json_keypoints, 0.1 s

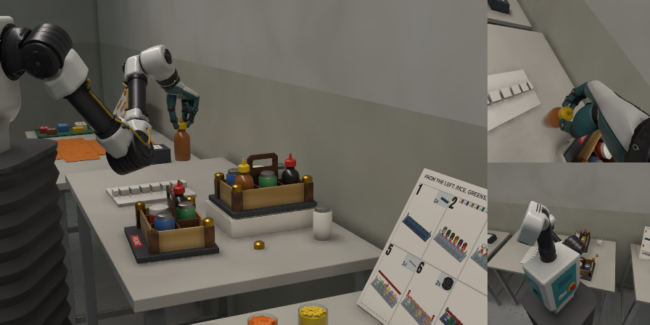R 489 -380 1103, 0 0 -100, 87 -50 0, 23, tips 15 25 124, 24 62 126, 6 64 125, -9 40 60, -20 37 58. Base. Camera -1426 -799 1431, 97 12 -23, 12 -99 -2
{"arm": {"points": [488.7, -379.7, 1222.9, 470.1, -368.9, 1102.9, 507.5, -390.3, 1102.9], "thumb": [15.2, 25.3, 124.0], "index": [24.0, 62.5, 125.5], "middle": [5.7, 64.1, 125.3], "ring": [-9.4, 40.2, 59.8], "little": [-19.7, 37.0, 57.7]}, "base": [0.0, 0.0, 0.000]}

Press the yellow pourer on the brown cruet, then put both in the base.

{"arm": {"points": [489.0, -379.5, 1223.6, 476.8, -372.6, 1103.6, 501.2, -386.6, 1103.6], "thumb": [16.3, 40.1, 120.3], "index": [23.0, 56.4, 123.3], "middle": [5.5, 56.9, 122.4], "ring": [-9.6, 40.3, 59.1], "little": [-19.2, 37.6, 57.3]}, "base": [-8.0, -3.6, 0.000]}
